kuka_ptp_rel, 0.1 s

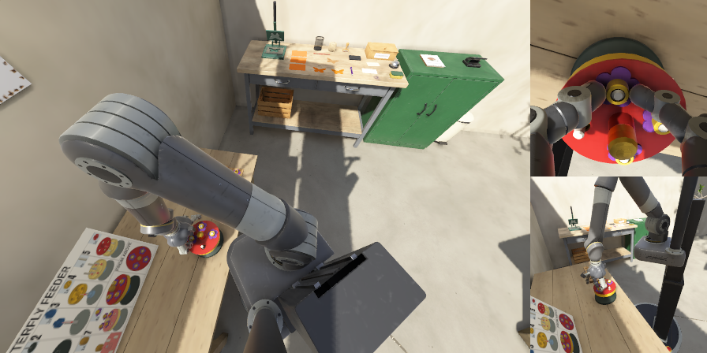R joints -47 36 3 127 -18 20 82, 338 309 124, 3 -2 -100, 90 -43 4, 22, tips 0 -24 175, 30 95 176, 0 21 177, -30 94 176. Torso joints 868. Base. Camera -1 121 943, 46 -28 -85, -52 -85 0

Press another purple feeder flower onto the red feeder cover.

GRIP(27.6)
SET_thumb({thumb_x 0.0, thumb_y -1.2, thumb_z 0.1})
SET_index({index_x 0.0, index_y 1.0, index_z -0.5})
SET_ring({ring_x 0.0, ring_y 1.0, ring_z -0.5})
